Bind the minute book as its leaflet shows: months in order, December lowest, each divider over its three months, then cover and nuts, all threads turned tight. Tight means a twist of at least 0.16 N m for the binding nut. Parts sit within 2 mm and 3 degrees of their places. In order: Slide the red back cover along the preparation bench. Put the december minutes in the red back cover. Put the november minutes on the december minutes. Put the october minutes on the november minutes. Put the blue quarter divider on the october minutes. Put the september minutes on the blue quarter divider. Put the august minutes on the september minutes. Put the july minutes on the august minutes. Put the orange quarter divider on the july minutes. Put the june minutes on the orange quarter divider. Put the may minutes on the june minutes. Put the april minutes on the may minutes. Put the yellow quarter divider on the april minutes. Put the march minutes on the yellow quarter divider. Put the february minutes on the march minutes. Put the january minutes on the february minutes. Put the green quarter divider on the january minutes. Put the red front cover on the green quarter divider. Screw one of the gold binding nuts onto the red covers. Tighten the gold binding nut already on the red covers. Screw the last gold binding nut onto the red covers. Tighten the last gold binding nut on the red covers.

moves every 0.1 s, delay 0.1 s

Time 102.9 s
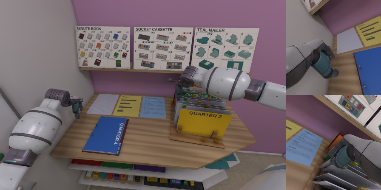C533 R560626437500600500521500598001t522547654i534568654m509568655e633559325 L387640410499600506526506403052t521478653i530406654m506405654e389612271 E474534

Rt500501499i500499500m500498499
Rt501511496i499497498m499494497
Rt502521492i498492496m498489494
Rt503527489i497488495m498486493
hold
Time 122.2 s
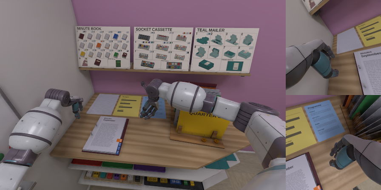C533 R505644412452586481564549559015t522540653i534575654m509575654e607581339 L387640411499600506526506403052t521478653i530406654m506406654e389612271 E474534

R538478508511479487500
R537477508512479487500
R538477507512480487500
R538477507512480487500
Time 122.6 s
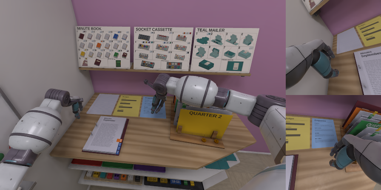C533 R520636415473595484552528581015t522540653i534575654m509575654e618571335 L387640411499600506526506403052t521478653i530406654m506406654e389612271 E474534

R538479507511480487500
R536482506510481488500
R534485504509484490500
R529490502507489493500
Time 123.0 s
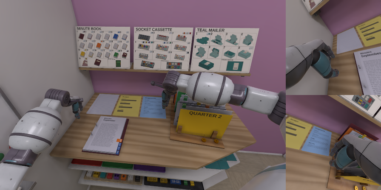C533 R538627418496600496527505596015t522540653i534575654m509575654e629564328 L387640411499600506526506403052t521478653i530406654m506406654e389612271 E474534

R522495500504493495500
R512499499
R504500500
R500500501500500500500
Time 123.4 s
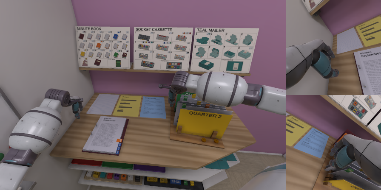C533 R545626418500600500521500598015t522540653i534575654m509575654e633561324 L387640411499600506526506403052t521478653i530406654m506406654e389612271 E474534

hold
R501500500
R505500499
R509500498
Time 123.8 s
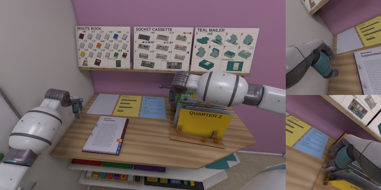C533 R545626418501600500521500598015t522540653i534575654m509575654e633561324 L387640411499600506526506403052t521478653i530406654m506406654e389612271 E474534

R512500498
R514500498
R514500497
R515500497
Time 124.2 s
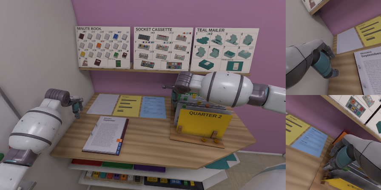C533 R551626417500600500521500598015t522540653i534575654m509575654e637558321 L387640411499600506526506403052t521478653i530406654m506406654e389612271 E474534

R514501497
R511500497
R507500498
hold
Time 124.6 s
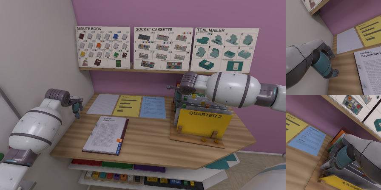C533 R555626416501600500521500598015t522540653i534575654m509575654e640556318 L387640411499600506526506403052t521478653i530406654m506406654e389612271 E474534

hold
hold
Rt500503500i500497500m500497500
Rt500505500i500495500m500495500
Rm500495500
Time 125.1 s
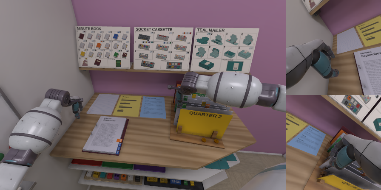C533 R556626416500600500521500598010t522543653i534573655m509573655e640556318 L387640411499600506526506403052t521478653i530406654m506406654e389612271 E474534

Rt500505500i500495500m500495500
Rt500504500i500495500m500495500
Rt500504500i500495500m500495500
Rt500501500i500497500m500499500
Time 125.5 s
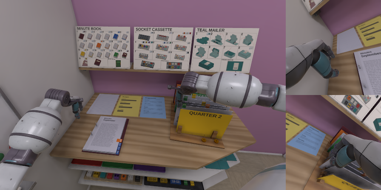C533 R556626416500600500521500598001t522547653i534568655m509568655e640556318 L387640411499600506526506403052t521478653i530406654m506406654e389612271 E474534

Rt501510496i499496498m500496497
Rt502520492i498492496m499491495
Rt503527488i497489494m499487493
hold
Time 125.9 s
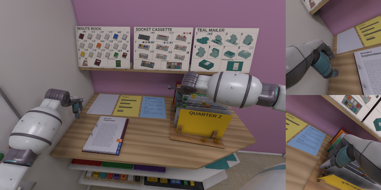C533 R556626416501600500521500598000t522550652i533566654m510567654e640556318 L387640411499600505526506403052t521478653i530406654m506406654e389612271 E474534

Ri497488495
Rt503524490
hold
hold
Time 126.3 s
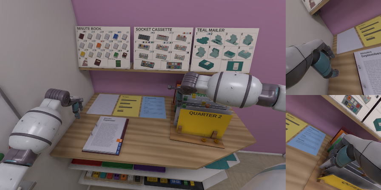C533 R556626416501600500521500598000t522550652i533566654m510567654e640556318 L387640411499600506526506403052t521478653i530406654m506406654e389612271 E474534

R490499502
R478498505500500501500e488506513
R467499507e481510520
R461499509
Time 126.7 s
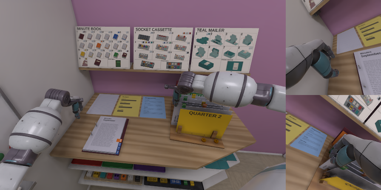C533 R548625418499600500520500598000t522550652i533566654m510567654e635559322 L387640411498600506526506403052t521478653i530406654m506406654e389612271 E474534

R457500509
R457498510501501500500
R462499508
R468501506
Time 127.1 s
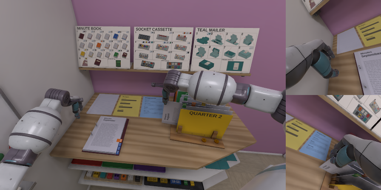C533 R529625422500600500521500598000t522550652i533566654m510567654e623566332 L387640410499600505526506403052t521478653i530406654m506406654e389612270 E474534

R481500503
R493499501
hold
Ri498489495m497487493
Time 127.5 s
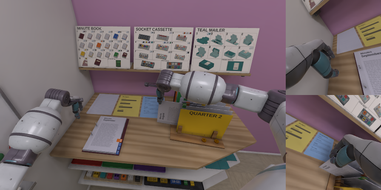C533 R526625423500600501521500598000t522550652i533566654m510567654e619568335 L387640410499600506526506403052t521478653i530406654m506406654e389612270 E474534

hold
hold
R501501500
hold
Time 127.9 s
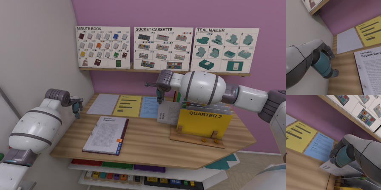C533 R526625423500600501521499598000t521550652i533565653m508567654e619568335 L387640410499600505526506403052t521478653i530406654m506406654e389612270 E474534

R501501500
hold
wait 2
R500501500t503512496i499495499m500493497
Rt501500500i500500501m500499500
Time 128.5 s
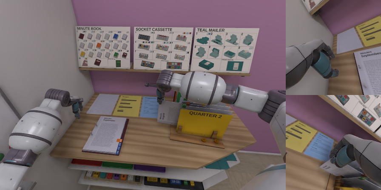C533 R526626423500600501521499598000t521550652i533565653m508567654e619568335 L387640410499600505526506403052t521478653i530406654m506406654e389612271 E474534

R501502499t500499500i500501500m500501500
hold
R500500500t500500499i500501499m500501499
Ri500501499
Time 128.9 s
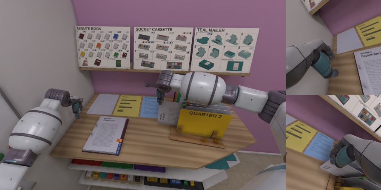C533 R526626423500600501521499598000t521548653i534567654m508569654e619568335 L387640411499600506526506403052t521478653i530406654m506406654e389612271 E474534

R500499500t500496500i500505500m500505500
R502498499t500493500i500507500m500507500
R513498497t500494501i500507501m500505501
R527500494i500504501
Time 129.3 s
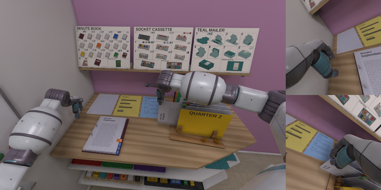C533 R528626422500600501521499598012t521542652i534574654m508575654e621567334 L387640410499600506526506403052t521478653i530406654m506406654e389612270 E474534

R541501491499500500500m501500500e529483479
R547502489
R544501491t501500500
R534501492
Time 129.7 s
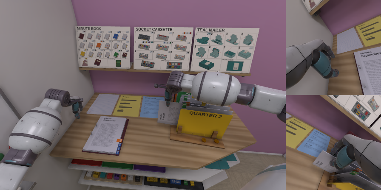C533 R543626419500600500521500598014t521541653i534575654m509575654e633560324 L387640410499600506526506403052t521478653i530406654m506406654e389612270 E474534

R519500496
hold
hold
hold
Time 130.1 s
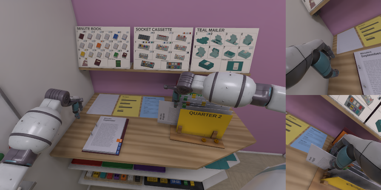C533 R550626417500600500521500598014t521541653i534575654m509575654e637558321 L387640410499600506526506403052t521478653i530406654m506406654e389612271 E474534

hold
hold
hold
R500500500
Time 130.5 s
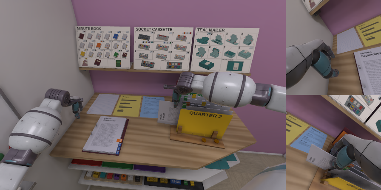C533 R550626417500600500521500598014t522541653i534575654m509575654e637558321 L387640410499600506526506403052t521478653i530406654m506406654e389612271 E474534

R500500500
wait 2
R501500501t500501500i500499500m500499500
R501500502t500504500i500495500m500496500
hold
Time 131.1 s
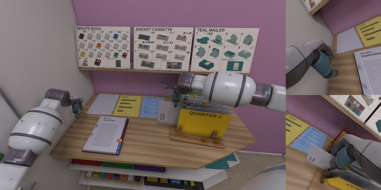C533 R551626418500600500521500598012t522542653i534574655m509574654e637558321 L387640410499600506526506403052t521478653i530406654m506406654e389612271 E474534

Rt500504500i500495500m500496500
Rt500504500i500495500m500495500
Ri500495500
Rt500504500i500495500m500495500
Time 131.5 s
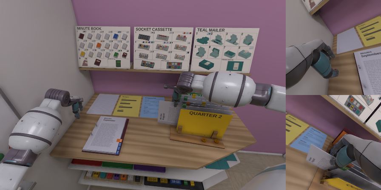C533 R551626418500600500521500598001t522546653i534567655m509568654e637558321 L387640410499600506526506403052t521478653i530406654m506406654e389612270 E474534

Rt500504499i499498499m500499499
R500500500t501514495i498494497m499495497
Rt503524490i497489495m499491494
Rt503526489i497487494m498489494
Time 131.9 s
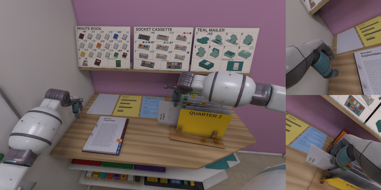C533 R551626418500600500521500598000t522549652i534567654m509567653e637558321 L387640410499600505526506403052t521478653i530406654m506406654e389612270 E474534

Ri497486494m499488494
hold
R500500500i497487495
R498499500
R492494502
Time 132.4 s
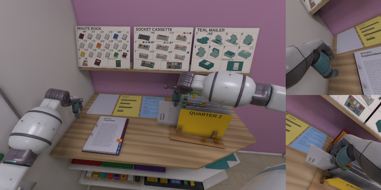C533 R550626418500600500521500598000t522549652i534566654m510567653e636558321 L387640410499600506526506403052t521478653i530406654m506406654e389612270 E474534

R484488504
R472483506
R459480508
R449479511500500499500e463511532
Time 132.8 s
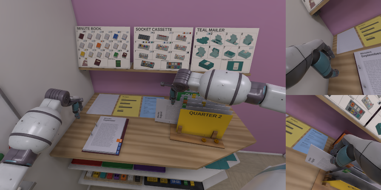C533 R539620420499600500521500598000t522549652i533566654m510567654e629561328 L387640410498600506526506403052t521478653i530406654m506406654e389612271 E474534

R443480512e457511535
R441480513e453510535
R441482512e451510533
R443481512500500500500e451506529
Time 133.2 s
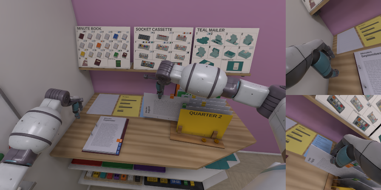C533 R515612425500600499521501598000t522549652i533566654m510567654e610565342 L387640410499600505526506403052t521478653i530406654m506406654e389612270 E474534

R446482510499501501500e452504526
R455487507497504504500e459503520
R464493503494507508500e468504514
R476497499492510512500
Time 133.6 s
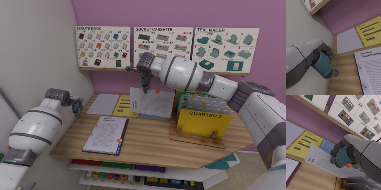C533 R496606428494600494527507596000t522549652i533566654m510567654e593567351 L387641410499600505526505403052t521478653i530406654m506406654e389612270 E474534

R484501495489512515500
R490507492487513516500
R491506492487514517500
R491507492487514517500
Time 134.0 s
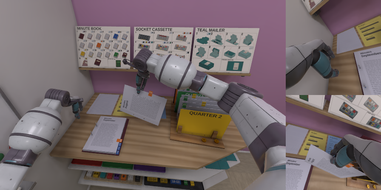C533 R488608425469593481540530587000t522549652i533566654m510567654e590572351 L387640410499600506526506403052t521478653i530406654m506406654e389612270 E474534

R491507492487514517500
R491507491486514517500e505512494
R492508490486514517500e507512493
R492511490486514517500
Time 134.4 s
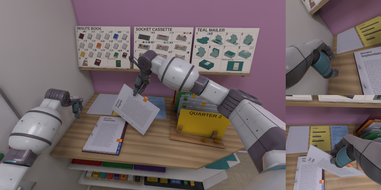C533 R484610421446580474545553571000t522549652i533566654m510567654e592578348 L387640410499600506526506403052t521478653i530406654m506406654e389612270 E474534

R491515490487514517500
R490520490487514517500
R490525490486514518500
R490531490486514518500
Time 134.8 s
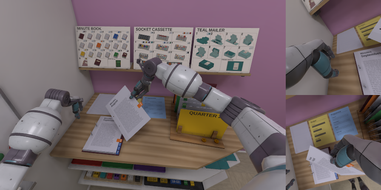C533 R479616417423559475542576550000t522549652i533566654m510567654e596587343 L387640410499600506526506403052t521478653i530406654m506406654e389612270 E474534

R490534489486514518500
R490535488487515518500
R490535488487515517500
R489535487486514517500e507529477
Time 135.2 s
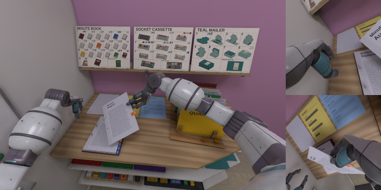C533 R473631412406530486526594522000t521549653i533566654m510567654e599600334 L387640410499600506526506403052t521478653i530406654m506406654e389612270 E474534

R488535488486514518500e505529476
R488534488487514518500
R489533488488513517500
R491528489490511514500
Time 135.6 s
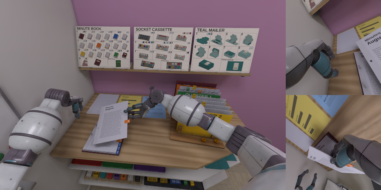C533 R468643409400507500507600502000t521549653i533566654m510567654e600612324 L387640411499600506526506403052t521478653i530406654m506406654e389612271 E474534

R492521491492509511500
R495511495495506506500
hold
R500500500500500501500
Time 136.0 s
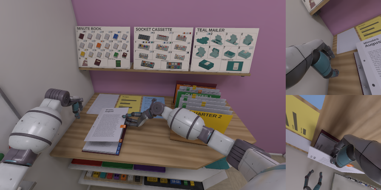C533 R465650406401495511495600492000t521549653i533566654m510567654e599618319 L387640411499600506526506403052t521478653i530406654m506406654e389612271 E474534

hold
hold
hold
hold
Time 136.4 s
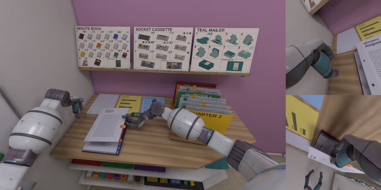C533 R465650406401495510494600493000t521549653i533566654m510567654e599619319 L387640411499600506526506403052t521478653i530406654m506406654e389612271 E474534

R499500500
hold
hold
Rt504526489i498489495
hold
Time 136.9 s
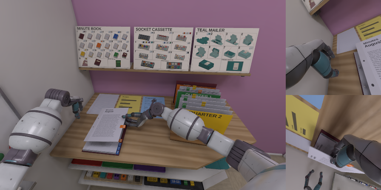C533 R465650406401495510494600493000t522549653i533566654m510567654e599619319 L387640411499600505526506403052t521478653i530406654m506406654e389612271 E474534

hold
R496504500
R492508499
R489512499
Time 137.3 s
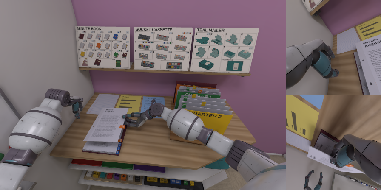C533 R463652406401495510494600493000t522549653i534566654m510567654e597620319 L387640411499600505526506403052t521478653i530406654m506406654e389612271 E474534

R488512499500501501500i497490496m497487494
R488512499
R491511499
R495505500
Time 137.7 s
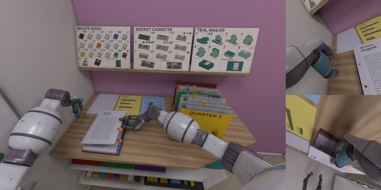C533 R459657406401495511494600493000t521549653i534566654m508567654e593623319 L387640411499600505526506403052t521478653i530406654m506406654e389612271 E474534

hold
R500500500
R500500499500500500500
hold
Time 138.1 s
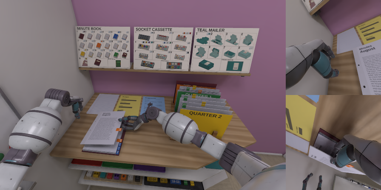C533 R459657406401495511494600493000t521549653i534566654m508567654e593623319 L387640411499600505526506403052t521478653i530406654m506406654e389612271 E474534

R500501500501500500500
R500503501502500501500
R501505500502500501500
R501506500502500501500
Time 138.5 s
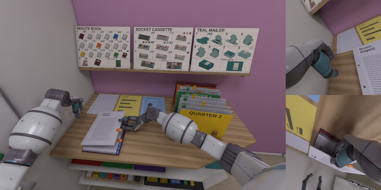C533 R459658406401494511494600495000t521549653i534566654m508567654e593623318 L387640411499600505526506403052t521478653i530406654m506406654e389612271 E474534

R501507500
R500508500500500500500
R500507500500500498500
R499504500500500496500
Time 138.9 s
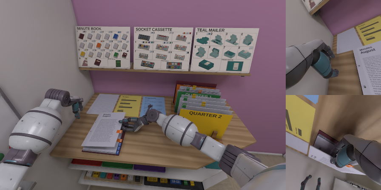C533 R459662406401495510495600496000t521549653i534566654m508567654e592624317 L387640411499600505526506403052t521478653i530406654m506406654e389612271 E474534

R499502500499500494500
R499502500499500494500
R499502500499500494500
R498502500499500495500
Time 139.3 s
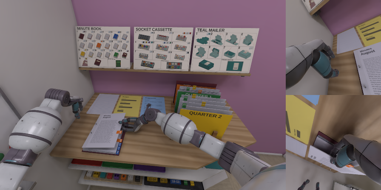C533 R458663406401504510504600495000t521549653i534566654m508567654e592622320 L387640411499600505526506403052t521478653i530406654m506406654e389612271 E474534

R499500501
R500501500500500499500
hold
hold
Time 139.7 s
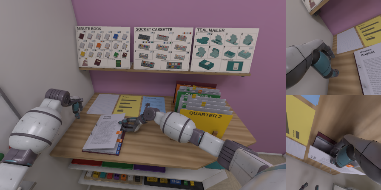C533 R458664406401507511506600495000t521549653i534566654m508567654e591621321 L387640411499600505526506403052t521478653i530406654m506406654e389612271 E474534

R500498499499500495500t503520493i498491497m500491496
R501497499499500491500t501507498i499497499m500497499
R501495500499500487500t500499500i500501500m499500500
R502499499498500483500m499501500e495482520
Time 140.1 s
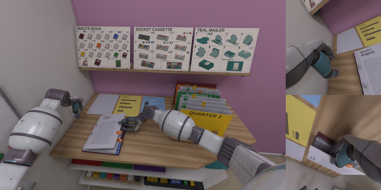C533 R458663406403521511521598494000t521547653i534567655m508568654e591618325 L387640411499600505526506403052t521478653i530406654m506406654e389612271 E474534

R503499500498500482500t500499500i500501500
R503501500498500482500m500501499
R505500500498500484500t500497499i500503499m500503499
R509499499498499486500t500494500i500507500m501506500
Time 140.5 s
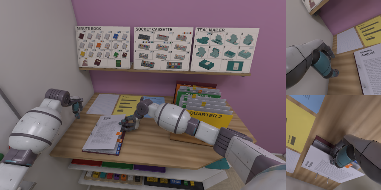C533 R460664405410542510541591492003t521546653i534569654m508570654e587611332 L387640410499600506526506403052t521478653i530406654m506406654e389612270 E474534

R517497498500497489500i500508500m501506500
R524494499502494492500i500507500
R532489505505490492500i500503500m501501500
R537485512507486490500i500499500e518476507
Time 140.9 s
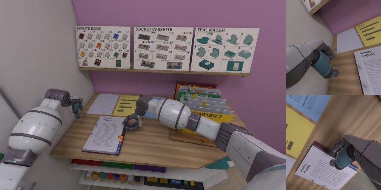C533 R473662406417555503555583501016t521541653i534577654m509576654e591606334 L387640410499600506526506403052t521478653i530406654m506406654e389612270 E474534

R541481521508483488500e516471510
R543479527509481487500e513471511
R544480530510480486500e511473510
R544480532511479485500e510474509
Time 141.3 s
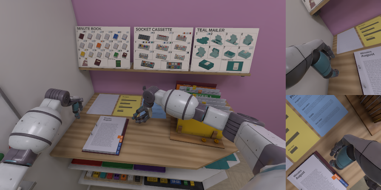C533 R492654417430571490566569529015t521540653i534575654m509576654e598594338 L387641410499600505526506403052t521478653i530406654m506406654e389612270 E474534

R545478532511480485500e510474508
R545479532510480486500e510476506
R544479531510480486500e511478504
R544479531511480486500e511478502
